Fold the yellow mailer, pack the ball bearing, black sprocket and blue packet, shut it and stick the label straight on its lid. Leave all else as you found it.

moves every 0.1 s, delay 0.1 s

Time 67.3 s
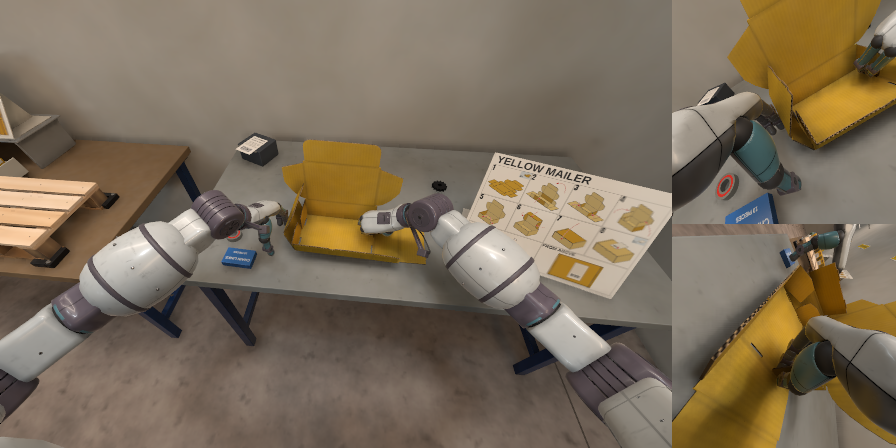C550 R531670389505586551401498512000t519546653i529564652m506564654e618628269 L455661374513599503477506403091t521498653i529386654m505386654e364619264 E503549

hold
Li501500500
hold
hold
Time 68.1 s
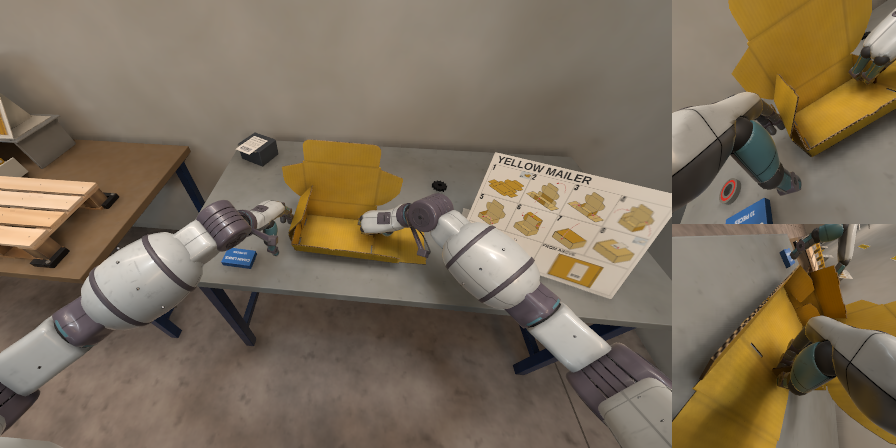C550 R531670389505586551401498512000t519546653i529564652m506564654e618628269 L458657372510598516479518404090t521498653i530387654m505386654e364621260 E503549

L520493491519497500500i501500500
L531501493517497501500
L533505504510498501500i501500501
L527506518503499501500e527517514
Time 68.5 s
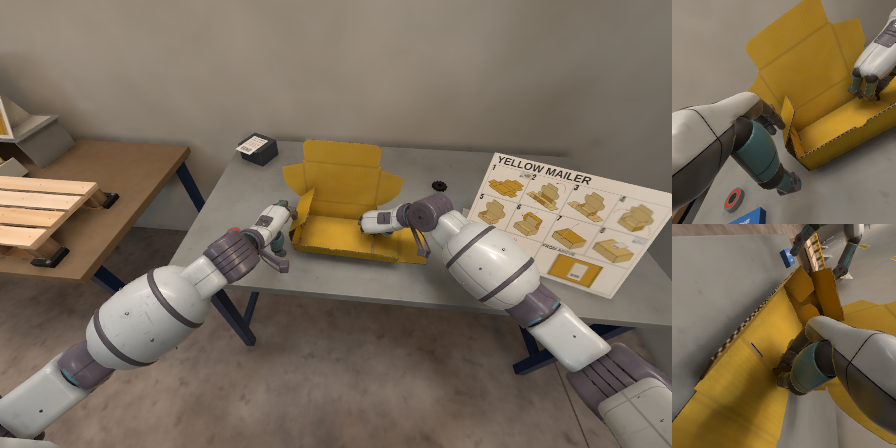C550 R531670389505586551401498512000t519546653i529564652m506564654e618628269 L467652369509590543484544412091t521498653i530386654m505386654e374634248 E503549

L521507528497500502500
L520510527492501502500i501501500
L525510519488501502500
L531509510486500503500i500501500
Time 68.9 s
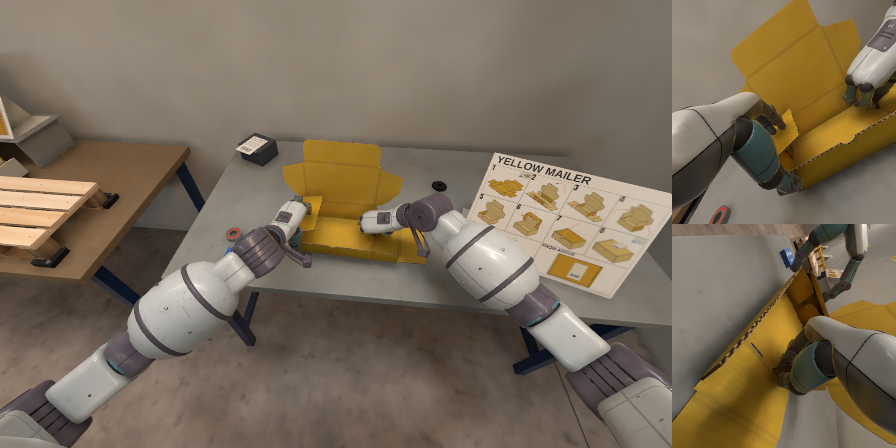C550 R531670389505586551401498512000t519546653i529564652m506564654e618628269 L474654377508591540483541410091t521498653i530386655m505386654e380636257 E503549

L525508505487500504500t500498501
L514509504488500505500
L505509505489500504500t501498501m501502501
L504508505489500504500i499498499m501501500
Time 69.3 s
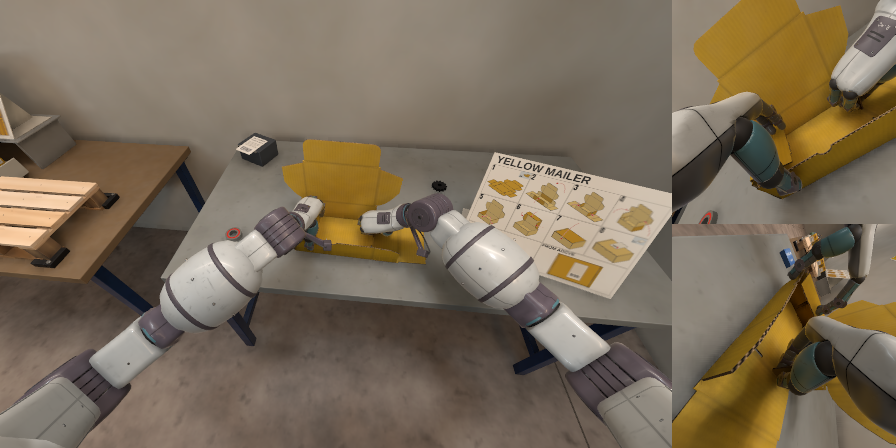C550 R531670389505586551401498512000t519546653i529564652m506565654e617628269 L482657378503597525482525405091t521498653i531387655m505385654e389637269 E503549

L503508506489500504500t500495500i499501500m501502500
L502509506488500504500t500490500i499505500m500504500
L500509505488500503500t500488500i500508501m500504500
L499508505489500503500t500493500i500504500m500503500
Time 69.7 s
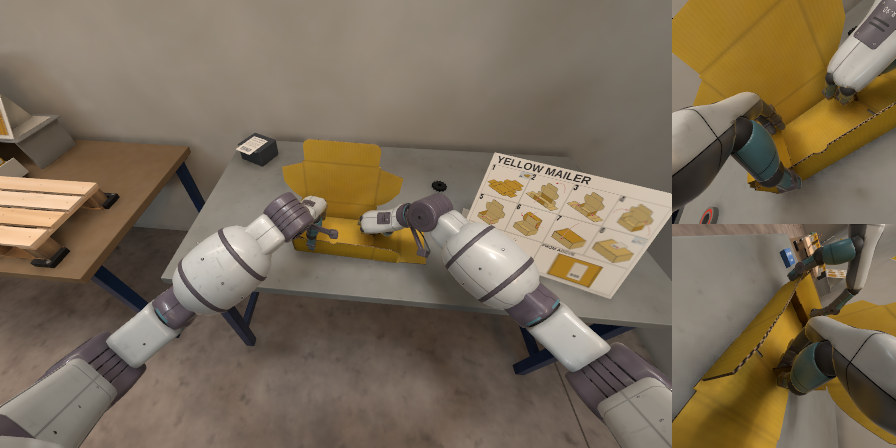C550 R531670389505586551401498512000t519546653i529564652m506565654e617628269 L483659378498599511481510402086t521494654i530389655m506386654e394635277 E503549

L495509506489499505500t500495500i500503500m500505500
L492511506488499507500t500498500e506491519
L489512506490499507500t500499500
L487511505493499507500t499500500
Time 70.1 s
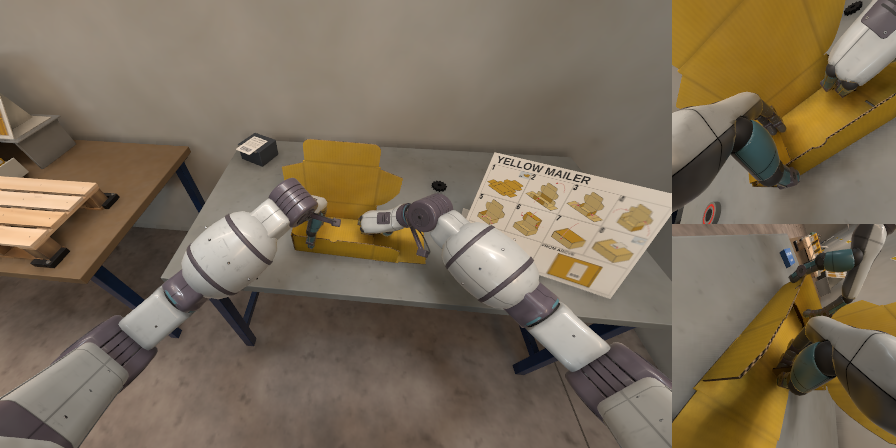C550 R531670389505586551401498512000t519546653i529564652m506565654e617628270 L482661379492600496481494402076t522488654i530394655m507389654e397633284 E503549

L487507505496498506500i500499499m499503500
L487505505498499505500t500501499
L486505506500503503500t500507500i500494500m497498501
L484505507502506501500i500494500m496498500
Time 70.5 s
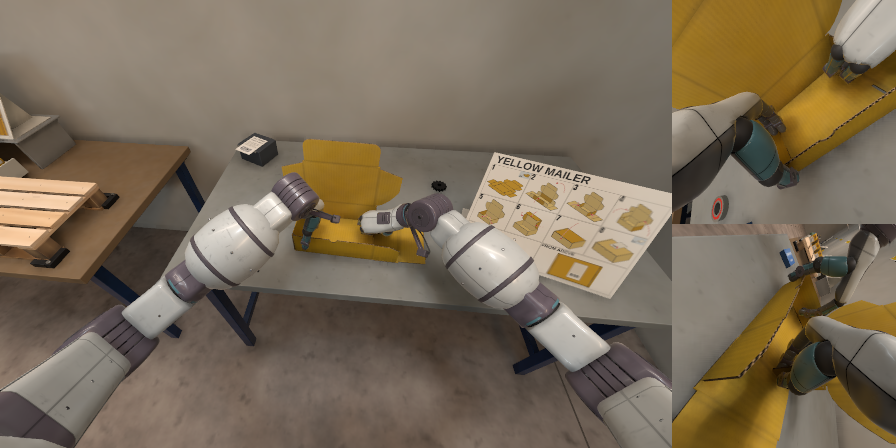C550 R531670389505586551401498512000t519546653i529564652m506565654e617628269 L478664379484598490482487403076t521488654i530394654m510390654e396631287 E503549

L482505508504508499500t500502500i500499500m498502500
L482504508504508499500t500502500i500499500m497500500
L483503508502511499500t500503500i500498500m495499500
L484502509500514498500t500501500i500499500m493502500
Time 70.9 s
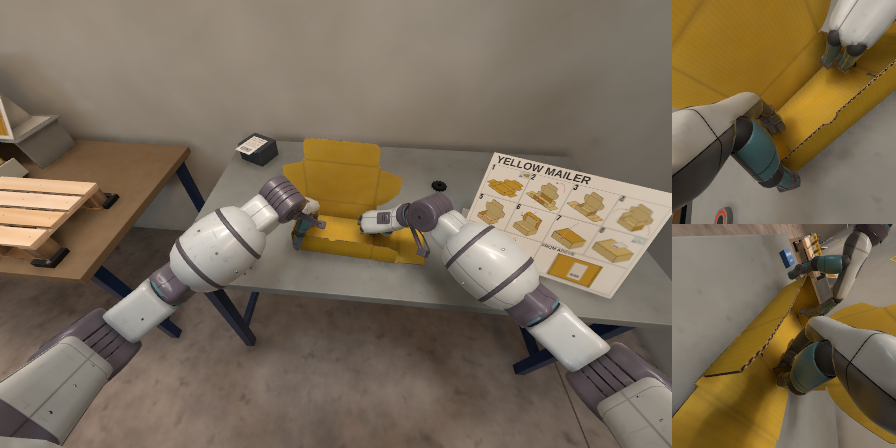C550 R531670389504586551401498512000t519546653i529565652m506565654e617628269 L473664380484599496468491406084t521493654i530390655m512388654e390629284 E503549

L485502510499516498500i500501500m493503500
L486502511499517498500t500500499i500502500m493502500
L487502513500517498500t500497500i500503500m495505500
L487503513500517497500t500496500i500504500
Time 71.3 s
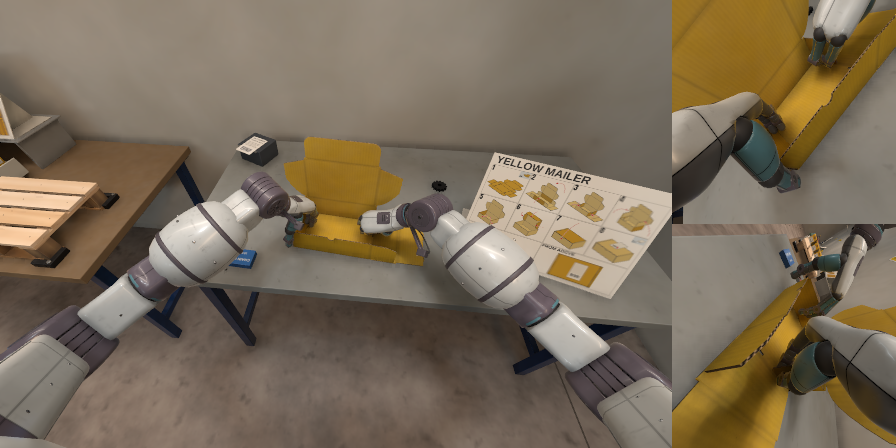C550 R531670389504586551401498512000t520547653i529565653m506565654e617628269 L470664382487599498445491417087t521495653i530389655m509386654e382623283 E503549

L489503513500517497500t500495500i500504500
L490502513499517497500t500496500i500505500m497505500
L491503514499517497500t500496500i500504500m497500500
L492503513499517497500t500495500i500503500m497502500
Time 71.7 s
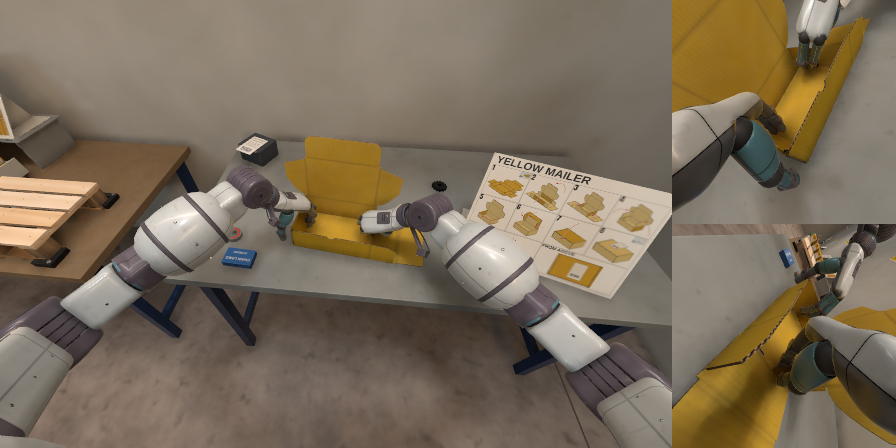C550 R531670390504586551401498512000t520547653i529566653m506565654e617628269 L467664385491600501424494435078t522490653i530394655m509388655e378618285 E503549

L493504513499517497500t500486500i500508500m498505500
L494504512499518497500t501483499i500510500m498508500
L495504513499518497500t501478497i500514499m498510499
L496504512499518497500
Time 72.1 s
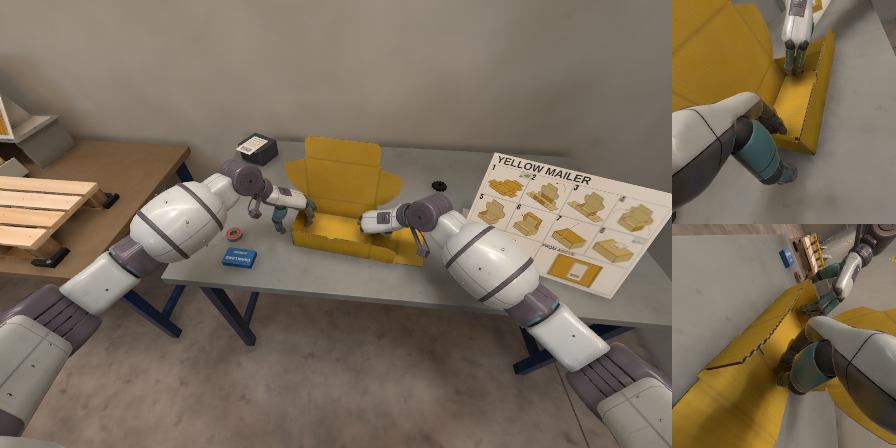C550 R531670389504586551401498512000t520547653i529565653m506565654e617628269 L465665388496600502410497457060t522477653i530403655m508390655e378615289 E503549

L497503513499518496500t501486497i500514498m499515499
L496503512499518496500t500495499m499514499
L496503512500519497500t499502501i499508499m500510500
L496503512500519497500t498512503i499499500m499500500
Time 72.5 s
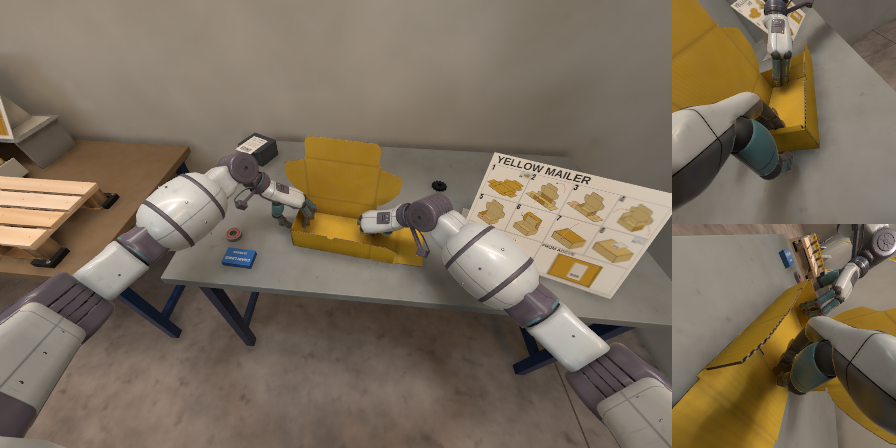C550 R531670389504586551401498512000t520547653i529566653m506565654e617628269 L464665391502600501401502483034t523459650i531410654m506400654e382614295 E503549

L496503512499518497500t499515503m500508500
L497504511499517497500t499506502m500502500
L499504508499511499500t500495499i499507499m500503499
L501504506500504500500t501484497i499513498m500505498
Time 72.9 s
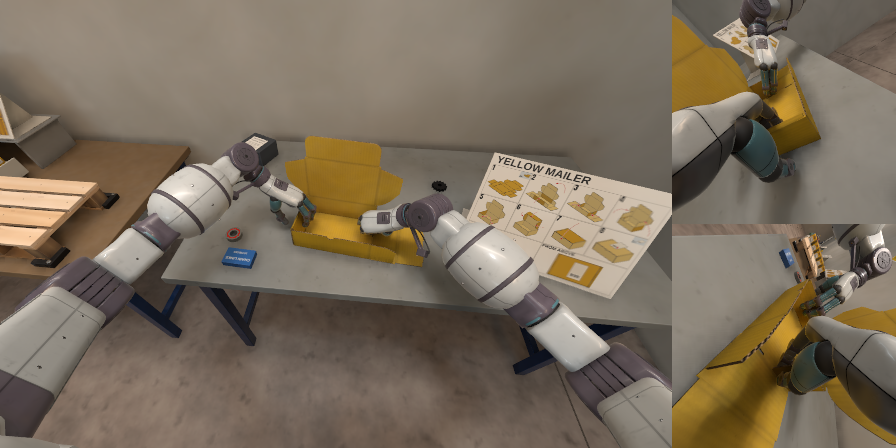C550 R531670389504586551401498512000t520547653i529566653m506565654e617628269 L464665394507600500401507510048t521472653i530406655m506402655e389612302 E503549

L501503504t502477494i499519497m500508498
L501503504t502479494i499520496m500508499
L501503504t502486495i500518496
L500503504t501495498i500515496
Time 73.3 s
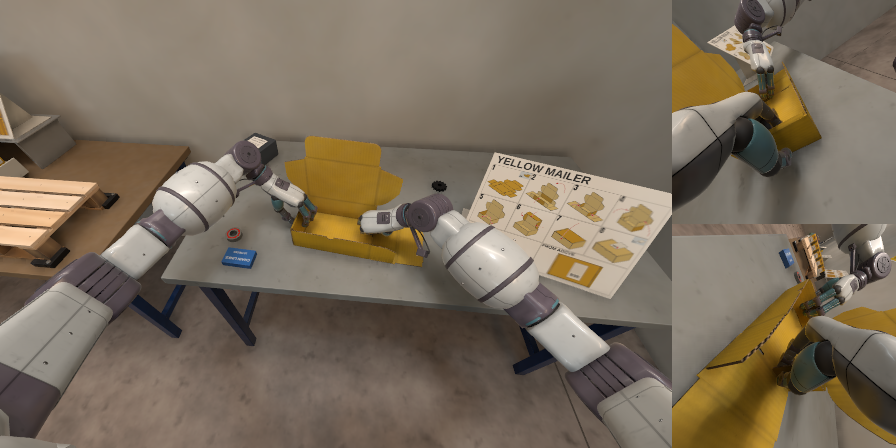C550 R531670389504586551401498512000t520547653i529566653m506565654e617628269 L465666394508600499401508514018t523449648i530412654m506409653e391612303 E503549

L500502504i500514496
L500502504t500495498i499515496m500502499
L501502504t501491497i499518495m500506499
L501502504t501489497i499519495m500507499
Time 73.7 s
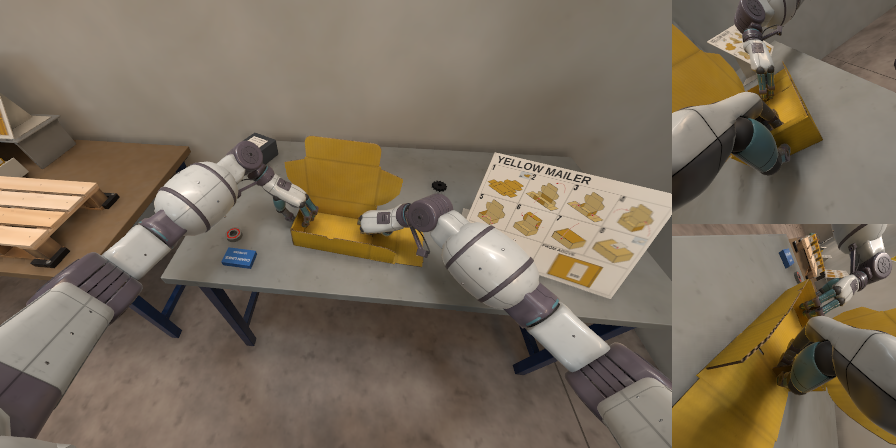C550 R531670389504586551401498512000t520547653i529566653m506565654e617628269 L467666394507600499401507514011t524446646i530416653m506412653e391612303 E503549

L502502504t501488496i500519495
L503502504t501486495i500519495m500505499
L504502504t501485494i500519494m500506499
Lt502484494i499519494
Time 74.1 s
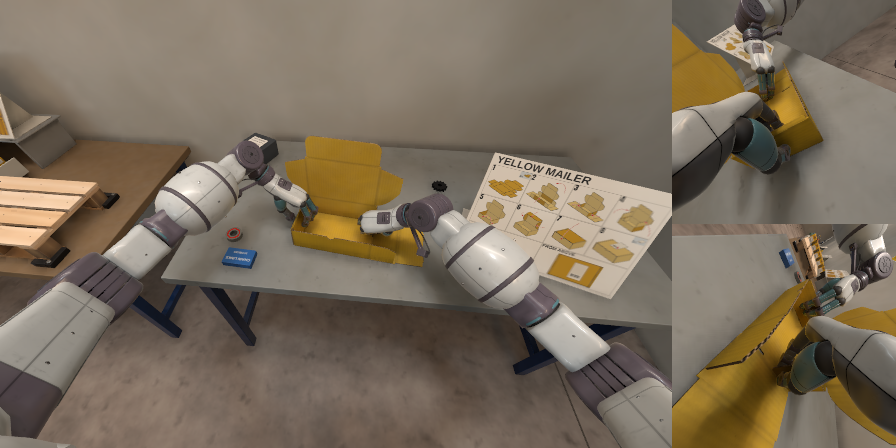C550 R531670389504586551401498512000t520547653i529566653m506565654e618628269 L467666394507600499401507513008t523446648i530419654m506416653e391612303 E503549

L504503503t502482493i499519494
hold
hold
L503504504t502480491
Rt502510497i500497499m500497499
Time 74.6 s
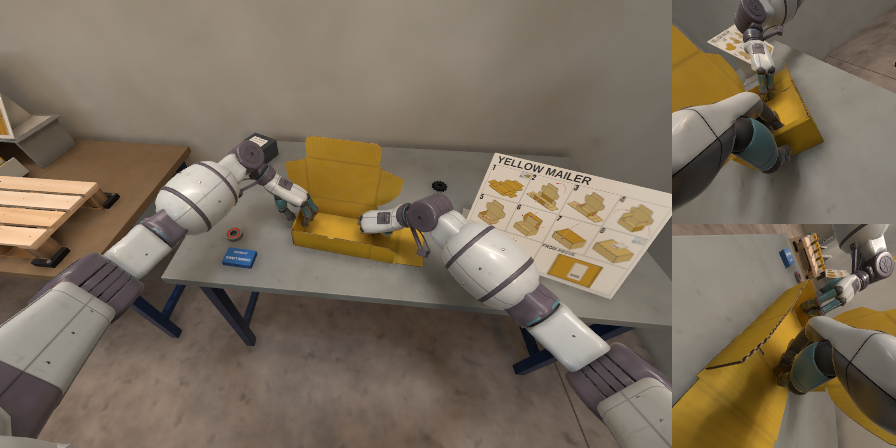C550 R531670389505586551401498512000t520547653i529565653m506565654e618628269 L468665394507600499401507513007t523447649i530421654m506417653e392612303 E503549

R505520500t501503499i500499500m500499500
R505516501t500499500i500501500m500501500
R504509501
R503502501t501500500i501501500m500501500
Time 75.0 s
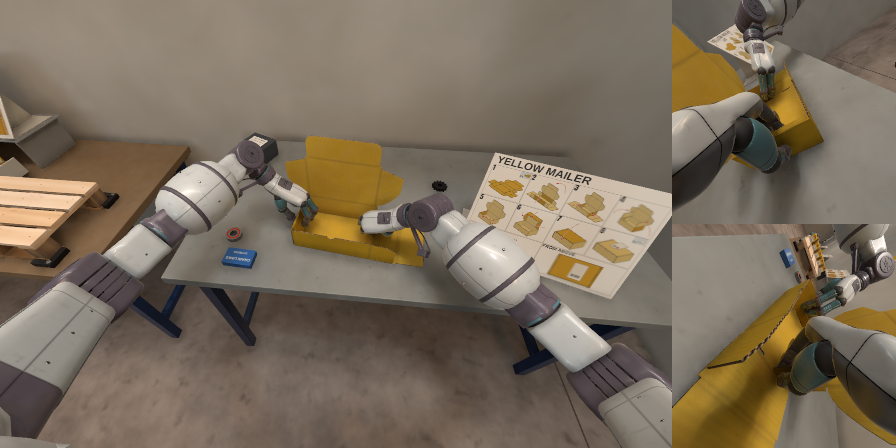C550 R531670389505586551401498512000t519545653i528566652m506566654e618628269 L468665394507600499401507513007t523447649i530421654m506417653e392612303 E503549

R500494500t501499500i501501500m500501500
R495485500t500497500i500503501m500503500
R487477499t500493500i500509501m500509500 Li499519494m500506499
R481475498t501491499i500513501m500512500
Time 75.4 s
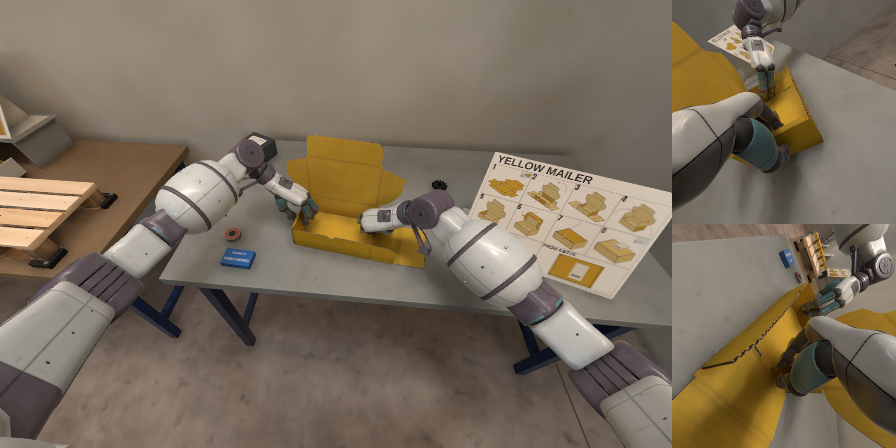C550 R531667388506587550401500512004t520543654i529568653m506567654e618627269 L468665393507600499401507514006t523446648i530420654m506417653e391612302 E503549

R478474496t501491499i501514501m500513500
R478472496 Lt503480491i500520493m500507497
R477472495i500504500
R474474493500500499500i500501500m500502500
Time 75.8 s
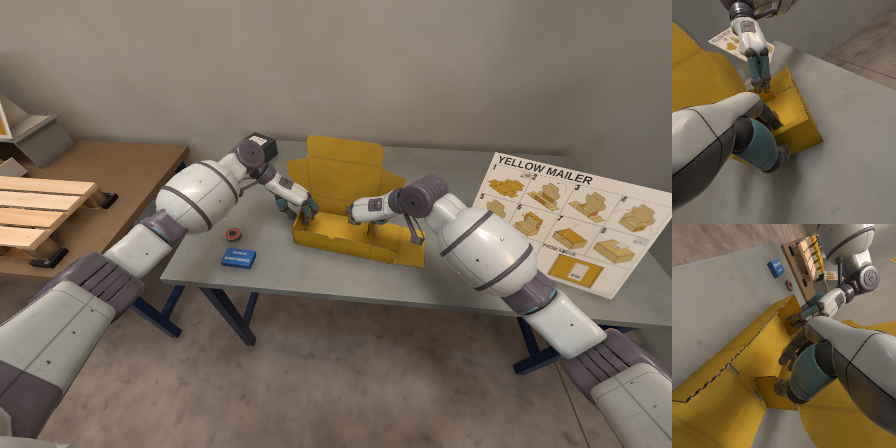C550 R523655387506586550401500512029t521533653i530584654m506582654e615626274 L468665394507600500401507513006t523445648i530420655m506417654e391612302 E503549

R470476489505503496500t501496501i500503501m500505501
R467477484511505494500t501495501i500504501
R466482482514507493500m500504500
R467485483514508492500t500498500
